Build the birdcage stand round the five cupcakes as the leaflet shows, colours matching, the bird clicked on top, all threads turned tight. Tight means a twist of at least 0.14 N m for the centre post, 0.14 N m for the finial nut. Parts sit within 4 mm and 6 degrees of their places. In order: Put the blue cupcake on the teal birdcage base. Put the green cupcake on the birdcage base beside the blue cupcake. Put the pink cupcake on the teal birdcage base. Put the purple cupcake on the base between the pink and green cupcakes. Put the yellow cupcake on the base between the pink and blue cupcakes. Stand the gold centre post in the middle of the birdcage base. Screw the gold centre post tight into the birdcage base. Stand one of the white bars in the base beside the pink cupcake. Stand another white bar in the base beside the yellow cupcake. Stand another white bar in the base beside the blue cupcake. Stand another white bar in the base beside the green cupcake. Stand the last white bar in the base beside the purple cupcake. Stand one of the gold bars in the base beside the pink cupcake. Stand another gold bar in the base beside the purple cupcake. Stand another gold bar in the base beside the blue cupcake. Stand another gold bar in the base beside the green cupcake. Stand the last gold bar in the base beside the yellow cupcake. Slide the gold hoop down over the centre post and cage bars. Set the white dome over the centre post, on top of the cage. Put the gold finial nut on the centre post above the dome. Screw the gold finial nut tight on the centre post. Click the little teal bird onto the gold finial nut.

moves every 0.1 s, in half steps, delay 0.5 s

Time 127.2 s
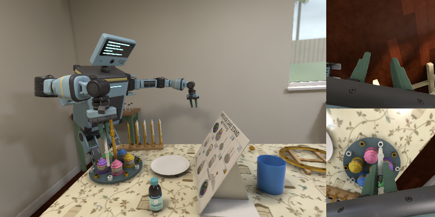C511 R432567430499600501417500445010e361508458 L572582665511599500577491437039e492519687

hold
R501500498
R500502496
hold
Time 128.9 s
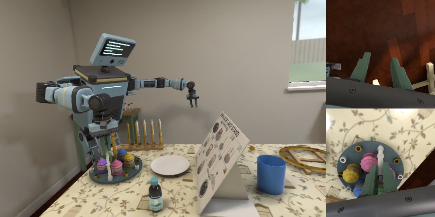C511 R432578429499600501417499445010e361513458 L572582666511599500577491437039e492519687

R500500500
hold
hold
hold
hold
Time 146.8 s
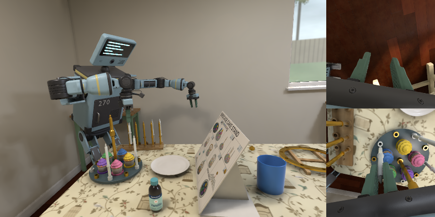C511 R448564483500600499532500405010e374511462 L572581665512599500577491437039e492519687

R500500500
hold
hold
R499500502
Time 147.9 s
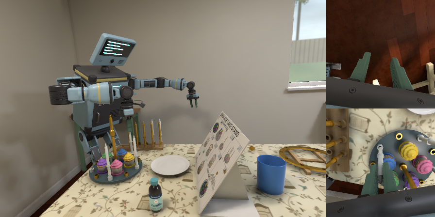C511 R448574483500600499532500405010e374515462 L572582666511599500577491437039e492519687

R500512500
R500510500
R500510500
R500512500
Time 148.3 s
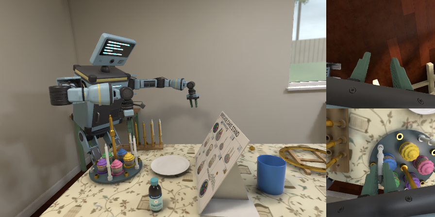C511 R448575484499600499532500405010e374516462 L572582666511599500577491437039e492519687

R500512500
R500510500
hold
hold
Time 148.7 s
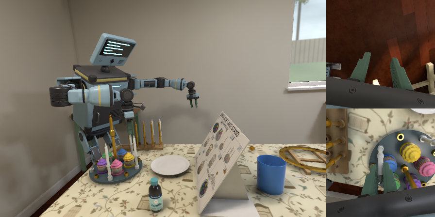C511 R448578484500600499532500405010e374517462 L572582666511599500577491437039e492519687

R500502500500500500516
hold
hold
hold
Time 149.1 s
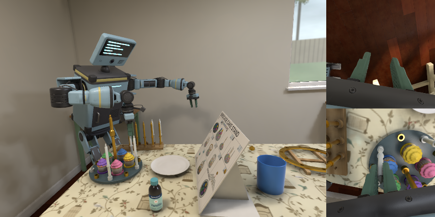C511 R448580484500600499532500405010e374518462 L572582666511599500577491437039e492519687

hold
hold
hold
hold
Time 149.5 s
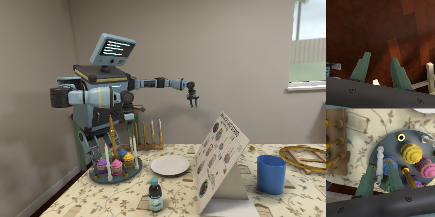C511 R448580484499600499532500405026e374519462 L572582666511599501577491437039e492519687

hold
R500476500
R500448500
R501424503
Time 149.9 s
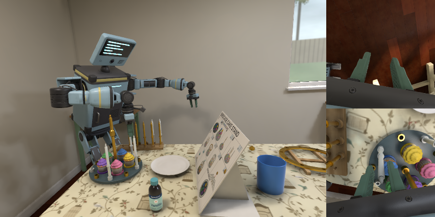C511 R448580484499600499532500405026e374519462 L572582666511599500577491437039e492519687

R505412507500498500508
R521418529500492500500
R538434553500486500500e549462523
R550464574502476501500e562472532
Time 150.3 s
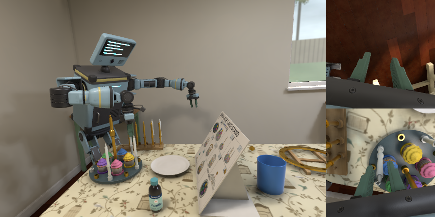C511 R448579484499600499532500405026e374518462 L572582665511599501577491437039e492519687

R556488584502468501500e572490539
R559506588501466498500
R560518586501468498500
R560518586501468498500
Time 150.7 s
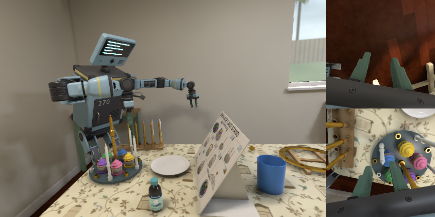C511 R450561486500600499534499406034e376510463 L571582665512599500577491437039e492519687

R560522586500470500500
R553536581500472500500
R545552570501476498500
R528570541501486498500
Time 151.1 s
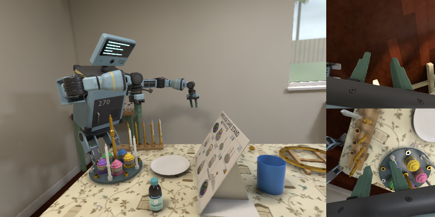C511 R463558506500600500555500417034e395508474 L572582666511599501577491437039e492519687

R512578517
R501568503
R498548499
R500524500
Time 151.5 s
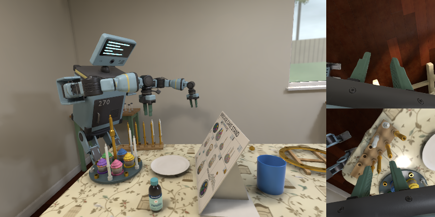C511 R474563522499600500571500429034e407510483 L572582666511599501577491437039e492519687

hold
hold
hold
R499500497
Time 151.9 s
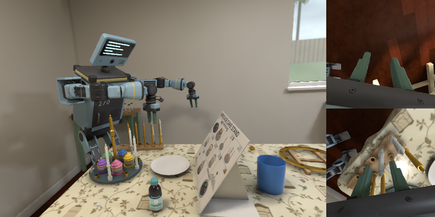C511 R478578527500600500575500434034e411518488 L572582665511599501577491437039e492519687

R497498496500500500466
hold
hold
hold
hold
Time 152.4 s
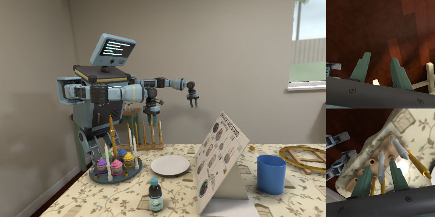C511 R478581527500600500575500434034e411520488 L572582666511599500577491437039e492519687

hold
R500478500
R500452500
R496424500
